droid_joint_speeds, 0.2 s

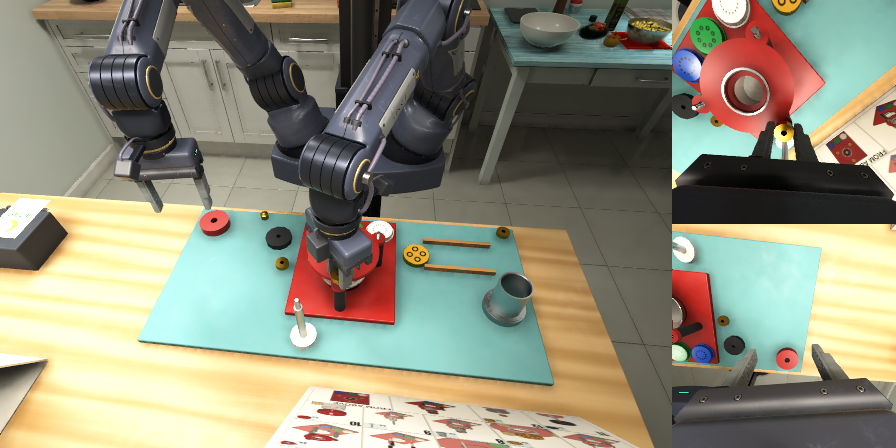R joints 5 20 6 89 -23 73 -3, 472 -284 1042, 0 0 -100, 18 -98 0, 78. L joints -35 53 -20 64 -3 72 153, 559 8 988, 0 0 -100, 76 65 0, 26. Torso joints 513. Base. Camera 912 59 1495, -67 -10 -73, -12 99 -3

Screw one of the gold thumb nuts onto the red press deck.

[0.00, 0.00, 0.00, 0.00, 0.00, 0.00, 0.00, 0.29, 0.01, 0.03, 0.00, 0.03, 0.00, -0.06, 0.00, 0.88, 0.000, 0.000, 0.000, 0.00]
